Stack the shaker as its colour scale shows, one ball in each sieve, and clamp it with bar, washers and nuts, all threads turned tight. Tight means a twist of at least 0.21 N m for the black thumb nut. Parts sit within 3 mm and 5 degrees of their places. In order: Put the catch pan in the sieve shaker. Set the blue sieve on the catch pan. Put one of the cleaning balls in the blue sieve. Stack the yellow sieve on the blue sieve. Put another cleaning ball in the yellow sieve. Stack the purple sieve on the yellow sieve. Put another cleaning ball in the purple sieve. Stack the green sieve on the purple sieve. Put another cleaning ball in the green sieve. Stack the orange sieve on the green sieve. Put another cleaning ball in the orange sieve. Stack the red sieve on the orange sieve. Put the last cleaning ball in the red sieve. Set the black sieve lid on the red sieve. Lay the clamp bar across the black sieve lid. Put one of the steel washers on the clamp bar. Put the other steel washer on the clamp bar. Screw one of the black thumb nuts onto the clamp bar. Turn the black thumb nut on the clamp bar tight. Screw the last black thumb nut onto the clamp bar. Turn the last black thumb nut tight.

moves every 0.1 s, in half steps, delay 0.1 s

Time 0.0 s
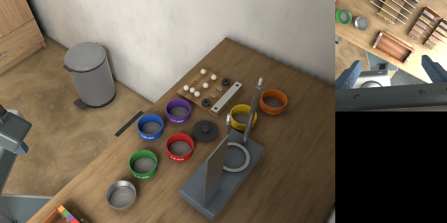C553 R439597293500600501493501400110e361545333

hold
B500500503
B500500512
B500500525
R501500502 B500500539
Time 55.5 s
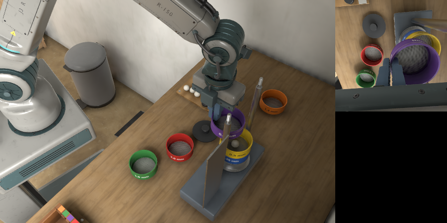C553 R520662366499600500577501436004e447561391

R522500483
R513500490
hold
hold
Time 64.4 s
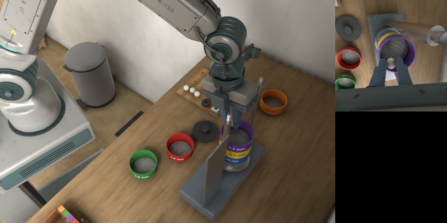C553 R528658359515598488575481437018e446561393

R505500496
hold
hold
hold
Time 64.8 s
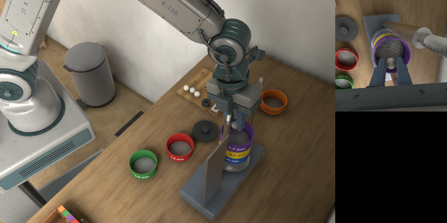C553 R529658359515598488575481437018e447561392

R502520499
R505538496
R508548494
R508544494
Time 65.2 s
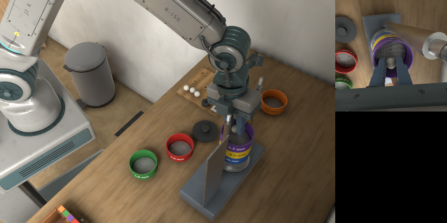C553 R530665358515598488575481437018e450563392

R505534496
R503522498
R502510499
hold
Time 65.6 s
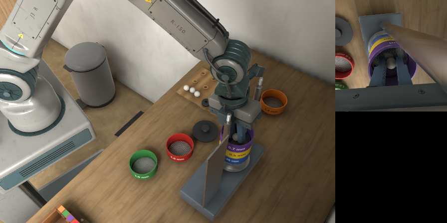C553 R531670357515598488575481437018e453566391

hold
R500500500500500500510
R500500500500500500507
hold
hold
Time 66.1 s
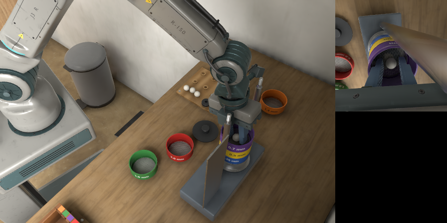C553 R531670357515598488575481437025e453566391

hold
hold
R497480502
R492460506
R484444512
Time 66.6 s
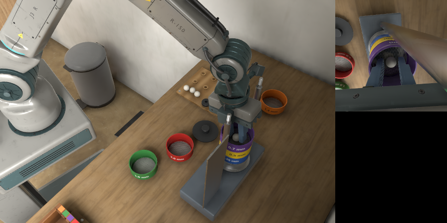C553 R530666358515598488575480437025e450564392

R475442520
R456458534
R433482547
R413508542502500503500
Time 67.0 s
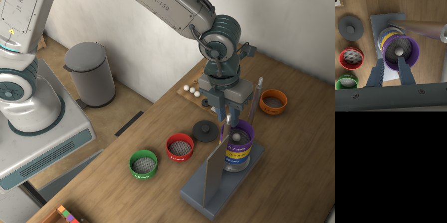C553 R521658365515598488575480437025e439556395

R403526525505500506500
R401540506506500508500
R401546496506500508500
R401548493506500508500
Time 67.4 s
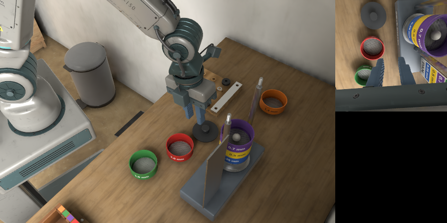C553 R500665367511599491576486436025e429551393

R401548493506500508500
R401548493506500508500
R403548492506500508500
R401548490506500508500
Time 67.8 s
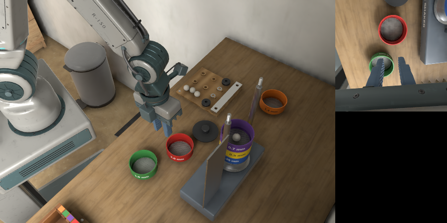C553 R480675365506600496576493436025e424549390

R405550492506500508500
R422556494506500508500
R445560497505500506500
R469552499
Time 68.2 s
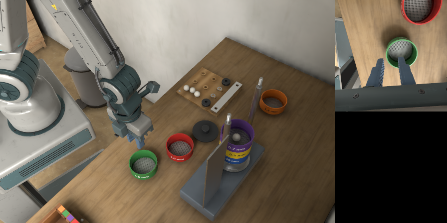C553 R463687364501600500576499435025e427551385

R486536498501500502500
R497522500
R500514500
hold
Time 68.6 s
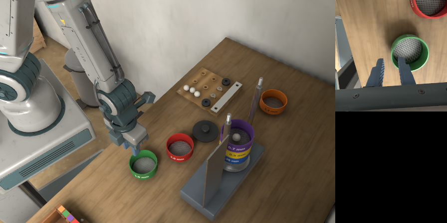C553 R461693364500600500576500435025e433553383

hold
hold
R499516498
R499532498
R499544498
